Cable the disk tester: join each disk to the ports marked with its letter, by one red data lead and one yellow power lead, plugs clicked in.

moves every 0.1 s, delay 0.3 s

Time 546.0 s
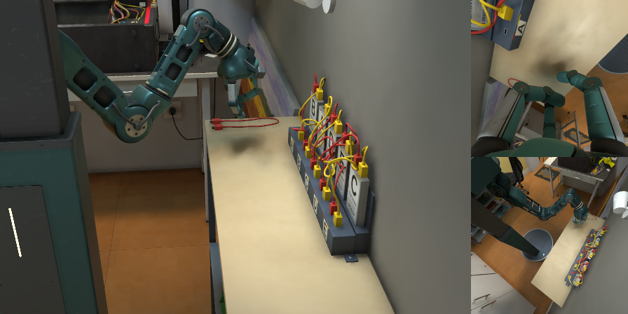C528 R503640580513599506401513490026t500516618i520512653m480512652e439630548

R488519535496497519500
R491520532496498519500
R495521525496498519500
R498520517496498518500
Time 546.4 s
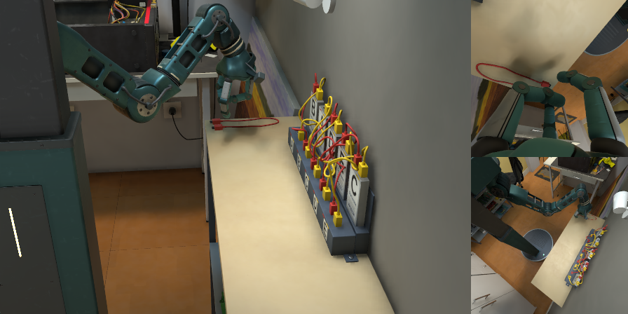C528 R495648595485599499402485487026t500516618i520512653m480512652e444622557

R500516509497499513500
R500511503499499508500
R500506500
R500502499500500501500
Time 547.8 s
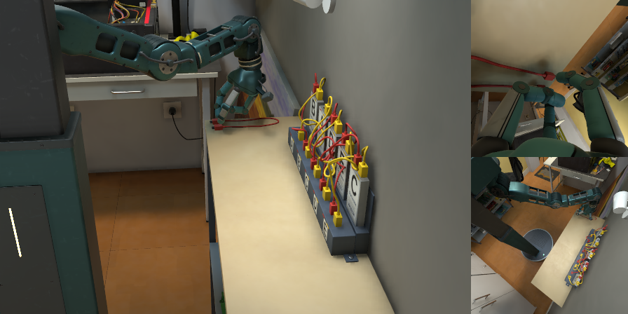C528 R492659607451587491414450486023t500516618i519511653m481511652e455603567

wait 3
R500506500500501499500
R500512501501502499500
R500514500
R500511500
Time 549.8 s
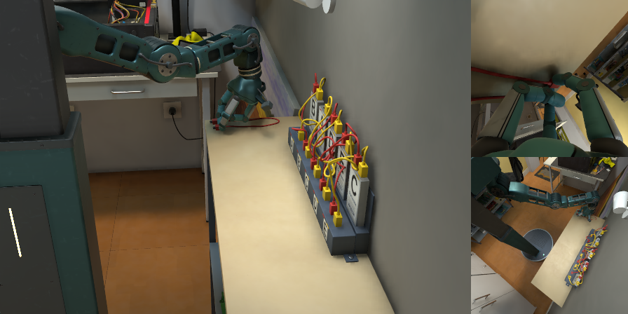C528 R492665607452587493414451487013t500517618i512507651m488507651e454604566

hold
hold
hold
hold
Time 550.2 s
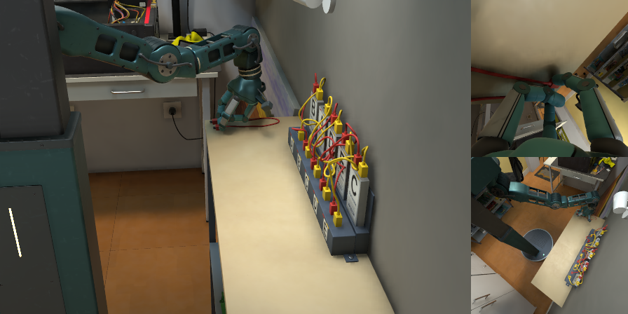C528 R492665607452587493414451487013t500517618i512507651m488507650e454604566

R500495500
R500489500500500499500
R499479499501501494500
R498470499502502488500
R497463498502503484500
R497459497502503482500
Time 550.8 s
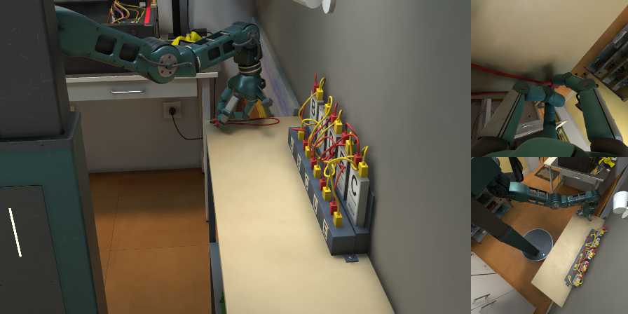C528 R492662607453588493413453487013t500516618i512507651m488507650e454604566

R497458497503503481500
R497458497503503482500
R498458496503503482500
R498459495502503482500
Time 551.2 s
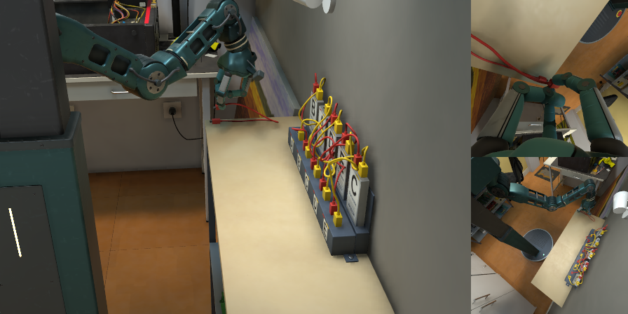C528 R492646606476597498404476490013t500517618i512507651m488507650e447614565

R498459494502504482500
R498460494502504481500
R499460494502504481500
R499461493502505482500
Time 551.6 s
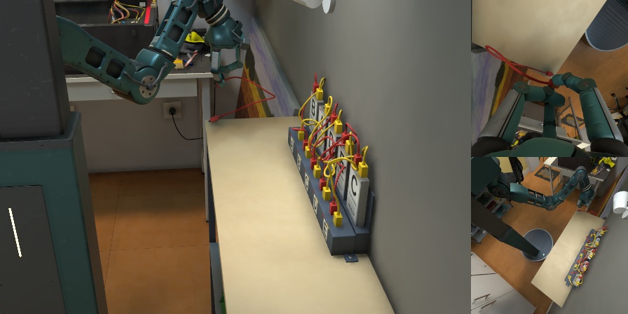C528 R492629605503600503400503494013t500516618i512507651m488507650e441617566

R499461491502505482500
R499462490501505481500
R501463488501505481500
R501464486502505481500
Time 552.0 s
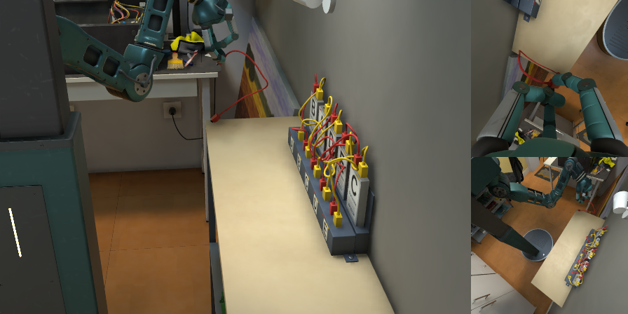C528 R492614602527596505404527500013t500517618i512507651m488507650e437617570

R503466483502505482500
R504469480501505482500
R506476476500504481500
R506483474499504481500
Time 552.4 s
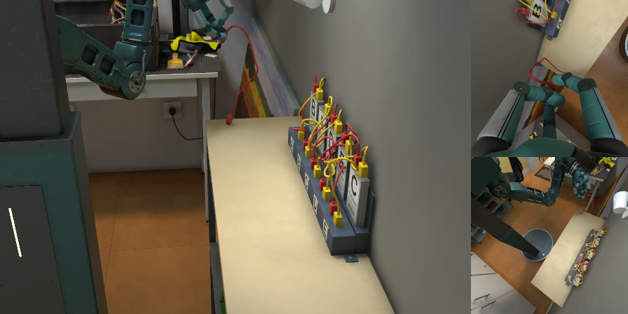C528 R493595596555583504417555509013t500516618i512507651m488507650e432617573

R506490476496504482500
R505494481493504483500
R503497488492504486500
R501498494493503490500
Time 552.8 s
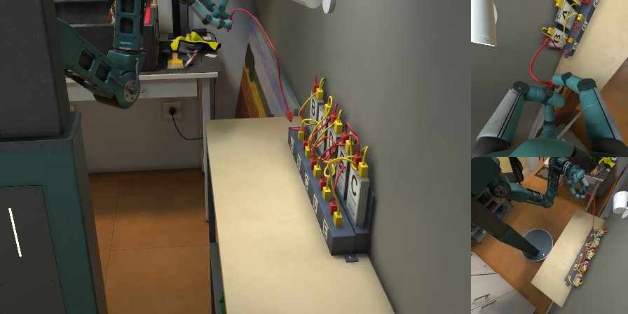C528 R496585586576565500435575513013t500517618i512507651m488507650e429622570

R500499498495501494500
hold
hold
hold
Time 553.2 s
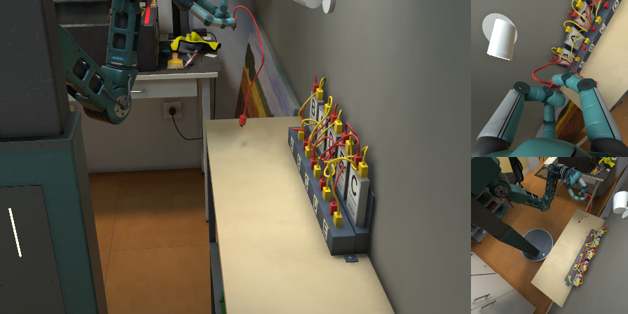C528 R497584581586550490450586507013t500516618i512507651m488507650e424629564

hold
hold
hold
hold
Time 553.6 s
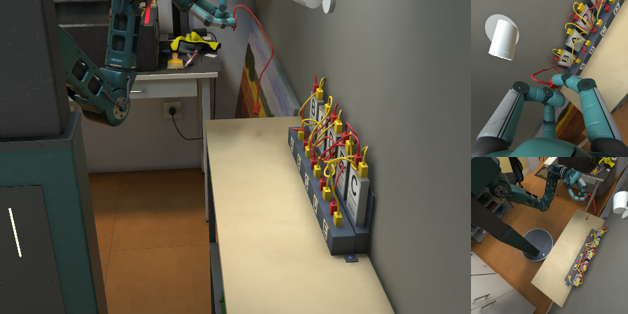C528 R497584581586549489451587506013t500517618i512507651m488507650e424630563

hold
hold
hold
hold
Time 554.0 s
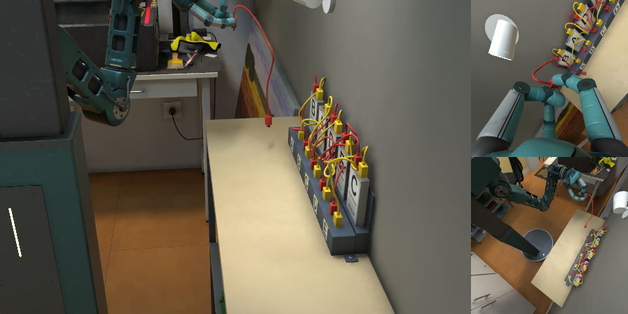C528 R497584581586549489451587506013t500516618i512507651m488507650e424630563

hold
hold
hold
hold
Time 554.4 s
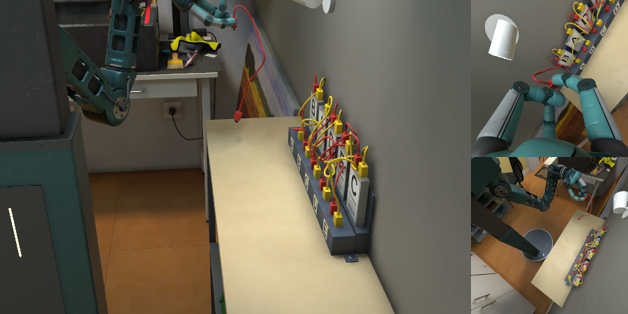C528 R497584581586549489451587506013t500517618i512507651m488507650e424630563

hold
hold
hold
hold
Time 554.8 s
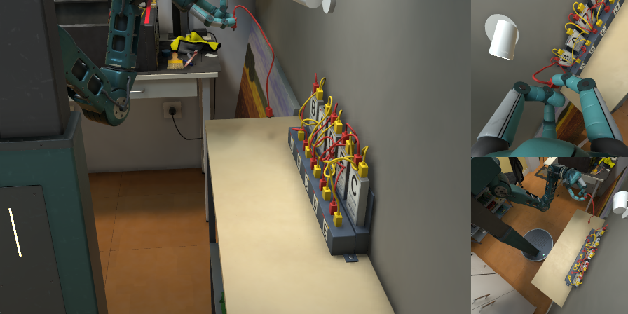C528 R497584581586549489451587506013t500516618i512507651m488507650e424630563

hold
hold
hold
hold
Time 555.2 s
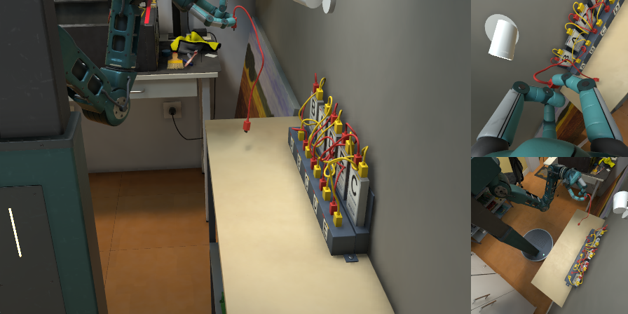C528 R497584581586549489451587506013t500517618i512507651m488507650e424630563

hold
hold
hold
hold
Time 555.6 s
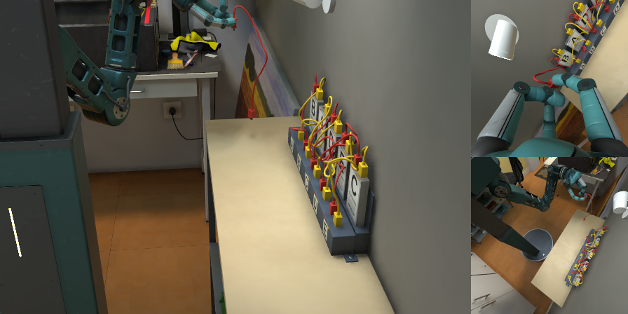C528 R497584581586549489451587506013t500516618i512507651m488507650e424630563

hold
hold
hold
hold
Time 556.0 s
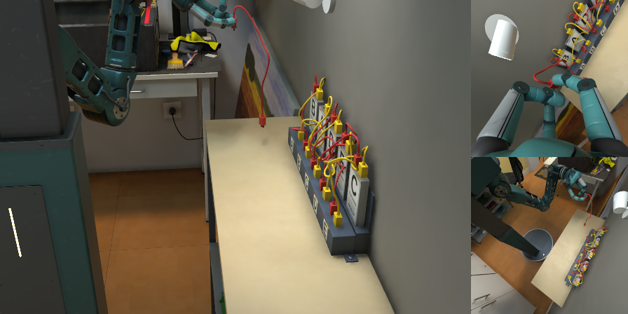C528 R497584581586549489451587506013t500517618i512507651m488507650e424630563

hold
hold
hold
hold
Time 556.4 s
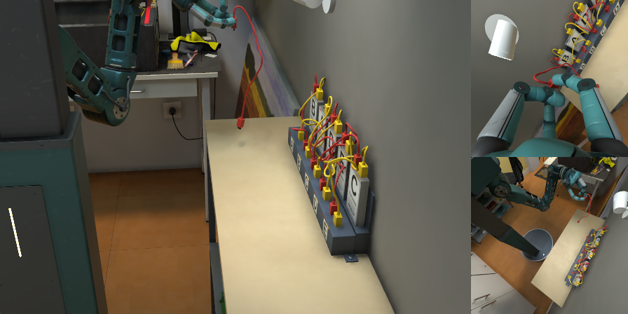C528 R497584581586549489451587506013t500516618i512507651m488507650e424630563

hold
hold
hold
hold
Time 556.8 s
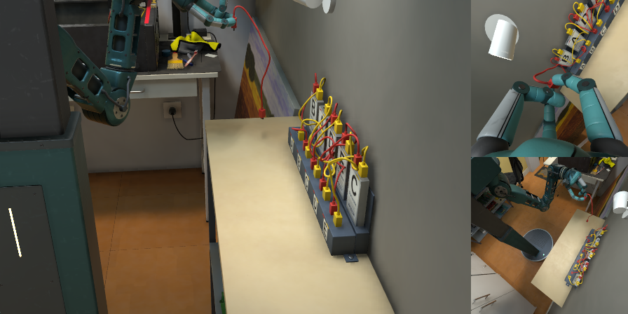C528 R497584581586549489451587506013t500517618i512507651m488507650e424630563

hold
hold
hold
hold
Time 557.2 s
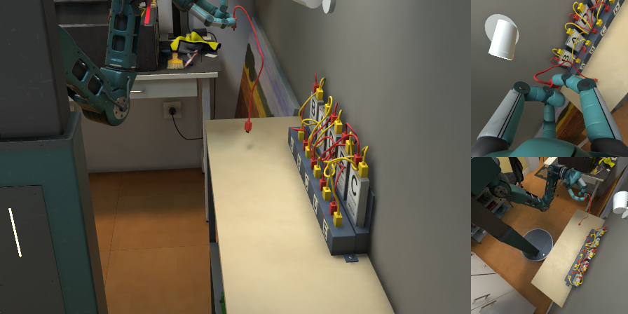C528 R497584581586549489451587506013t500516618i512507651m488507650e424630563

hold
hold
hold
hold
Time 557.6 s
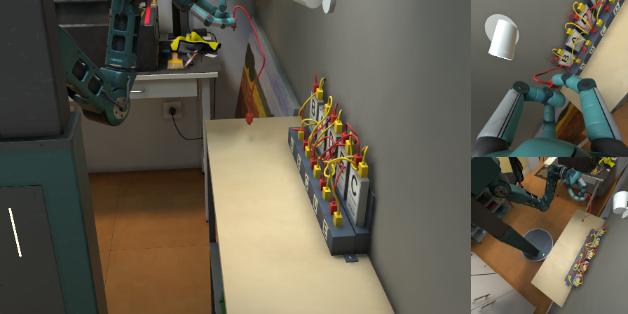C528 R497584581586549489451587506013t500517618i512507651m488507650e424630563

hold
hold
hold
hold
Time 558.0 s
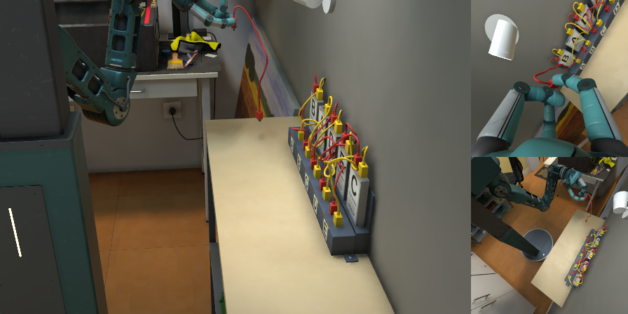C528 R497584581586549489451587506013t500516618i512507651m488507650e424630563

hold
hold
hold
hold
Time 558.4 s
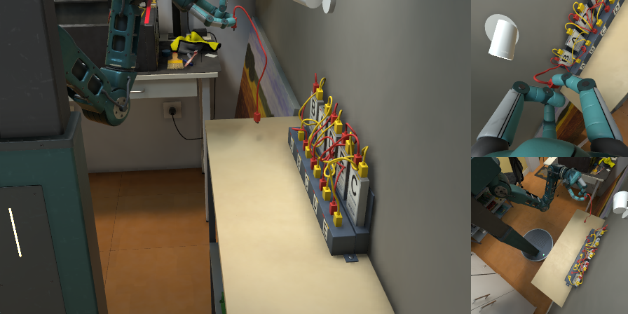C528 R497584581586549489451587506013t500517618i512507651m488507650e424630563

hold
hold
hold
R497500502
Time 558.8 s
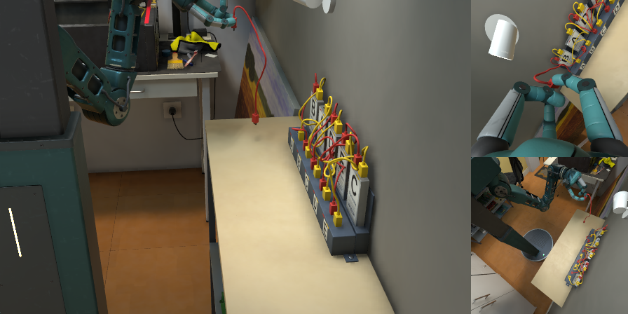C528 R497584581586549489451587506013t500516618i512507651m488507650e424630563

R494501503
R490505505
R488510507
R488515507
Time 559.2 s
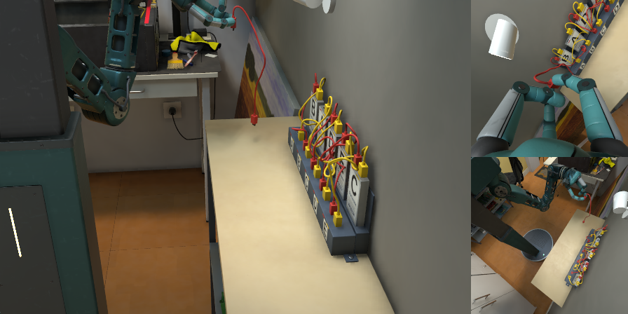C528 R496584582586549489451587506013t500517618i512507651m488507650e423630563

R491519505
R495523503
R499524501
R500521500
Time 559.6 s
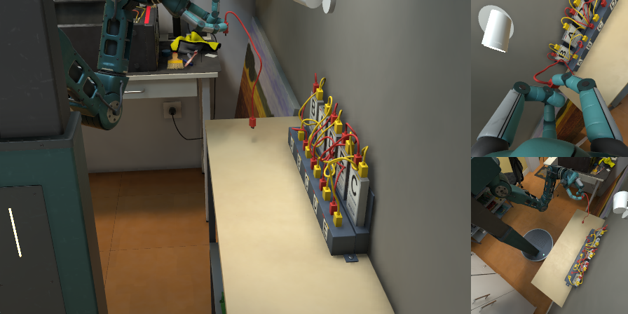C528 R492588584586549490451587506013t500516618i512507651m488507650e419632562

R502518499500498501500
R507524498500497501500
R513533497500496500500
R519540496500496500500
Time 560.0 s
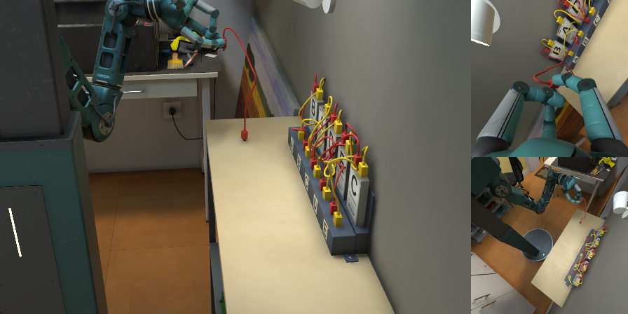C528 R491598585586549490451587506013t500517618i512507651m488507650e415636556

R523543494501496500500
R526542493500496500500
R528541492500496500500
R531539492500496500500
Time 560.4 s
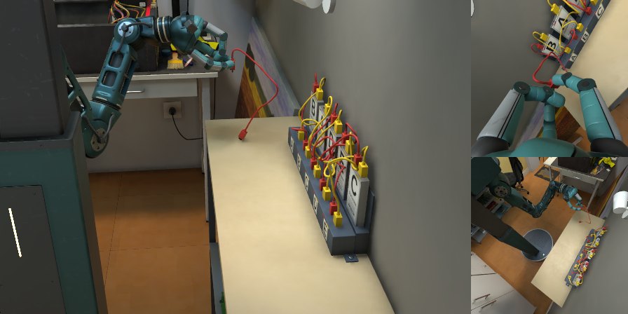C528 R497612583586550494450587503013t500516618i512507651m488507650e413641546

R533537492500496500500
R535534493500496500500
R537532494500496500500
R538528496501496500500
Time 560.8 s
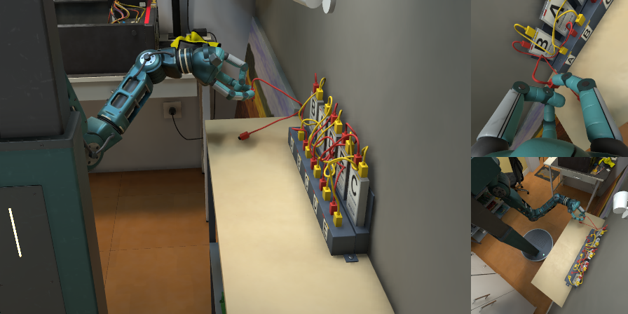C528 R510629580587550499450587500013t500517618i512507651m488507650e412644536

R537524498500496500500
R533517499500497500500
R527512500500497500500
R518506501
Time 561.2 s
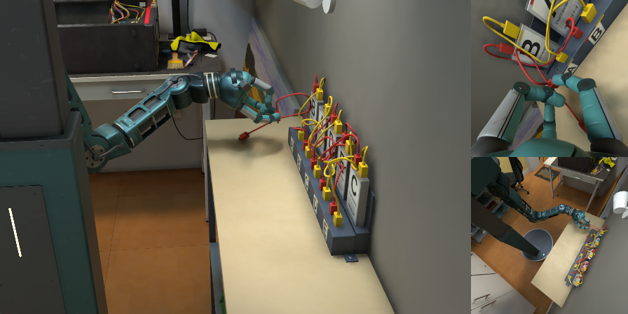C528 R525642578586550505450586498013t500516618i512507651m488507650e416644534

R511502501
R505500500
hold
hold
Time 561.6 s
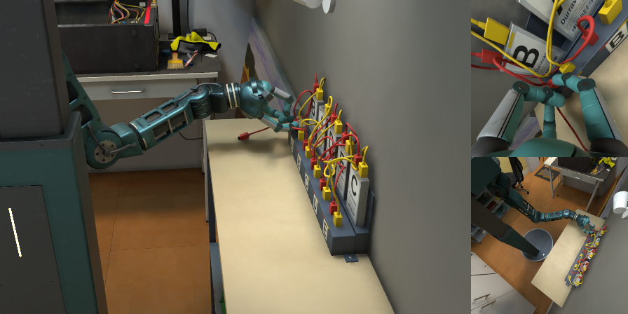C528 R535647578586550507450586496013t500517618i512507651m488507650e423641536

hold
hold
R500500502493499500500
R500501502488498500500
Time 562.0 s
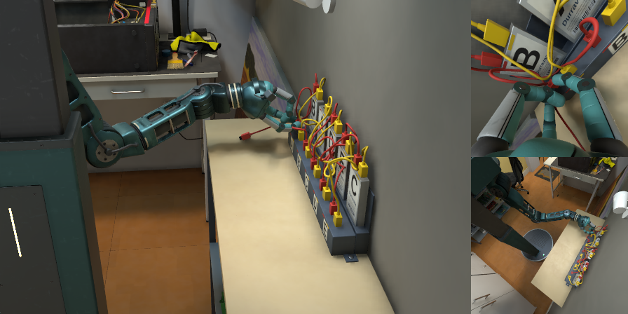C528 R536647578586550507450586496013t500516618i512507651m488507650e424641536

R501502502490498500500
R501504501
R501504501502500500500
R501503501506500500500
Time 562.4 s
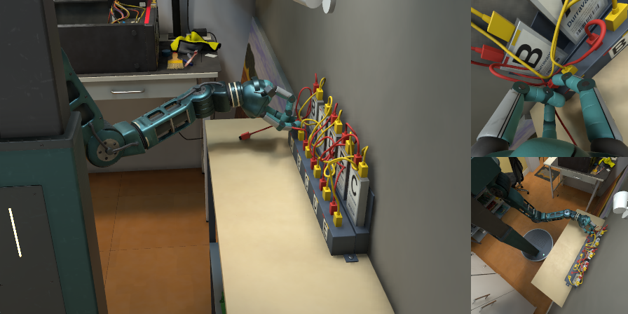C528 R536647578586551503450585486013t500517618i512507651m488507650e424641536

R501502499510500501500
R501503497513500502500
R501504498
R501505499501500500500
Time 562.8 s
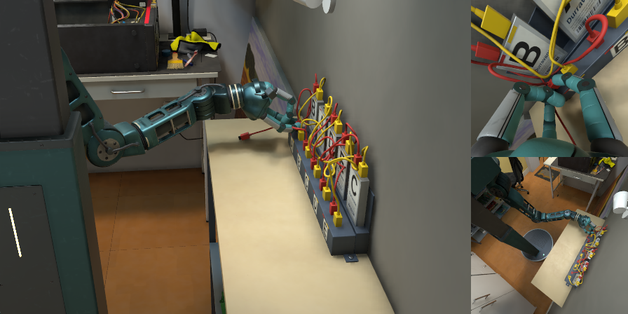C528 R537648579586551506450586489013t500516618i512507650m488507650e424641537

R501507500
R502508500497500500500
R503509501
R504508501
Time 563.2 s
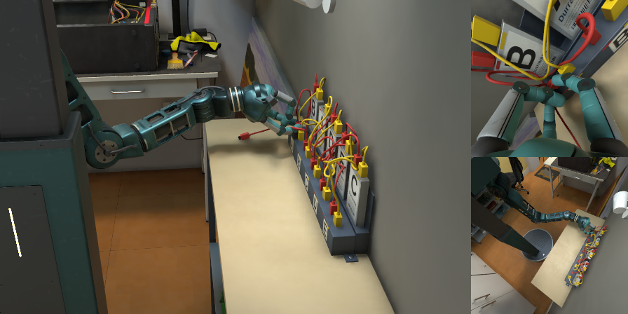C528 R537649578586551510449586497013t500517618i512507650m488507650e424641535

R504508500
R504509500
R502509500
R500509500
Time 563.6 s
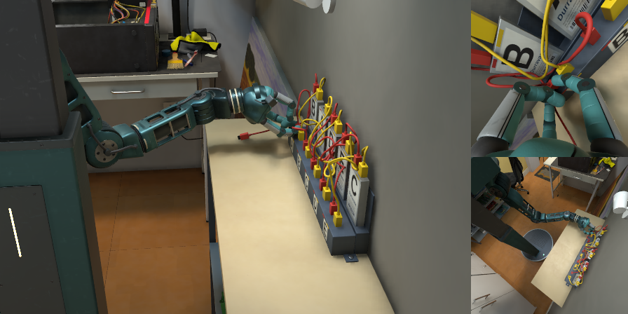C528 R537650578586550509450586495013t500516618i511507650m487507650e424641536

hold
hold
R502509501
R505509501
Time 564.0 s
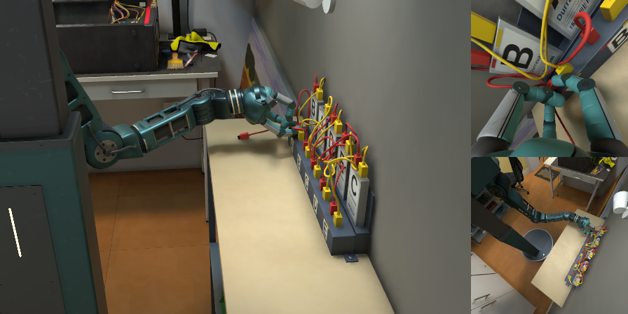C528 R537650578586550509450587495013t500517618i511507649m487507650e424641536

hold
R504510501
R502510500
R500510500
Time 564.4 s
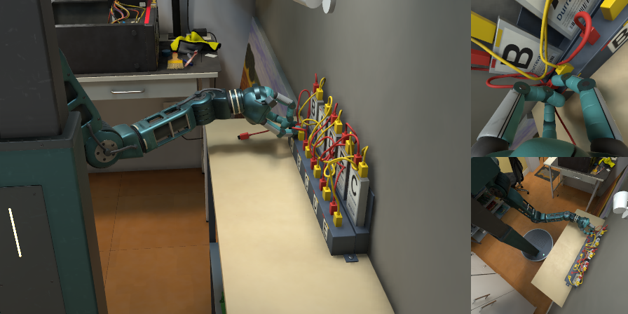C528 R537650578586550509450587495013t500516618i511507649m488507650e424641536

hold
hold
R502510501
R505510501
